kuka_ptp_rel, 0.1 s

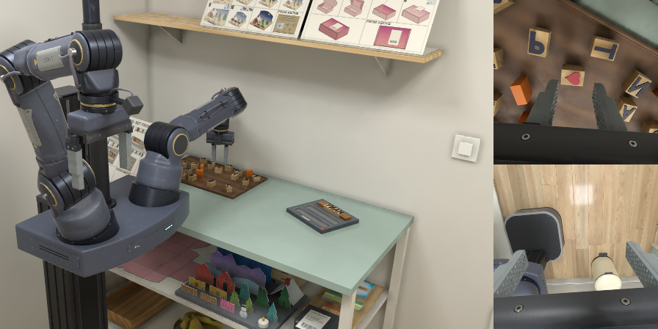R joints 12 6 3 65 -21 105 -15, 387 -401 501, 0 0 -100, 0 -100 0, 110. L joints 84 59 -58 53 60 71 -21, -97 761 67, 1 0 -100, 95 32 0, 38. Torso joints 580. Base. Camera 1080 -1089 892, -46 81 -36, 86 51 5

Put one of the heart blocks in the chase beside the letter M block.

L: PTP_REL {A1 0.12, A2 0.14, A3 0.08, A4 -0.19, A5 0.02, A6 -0.02, A7 0.05}
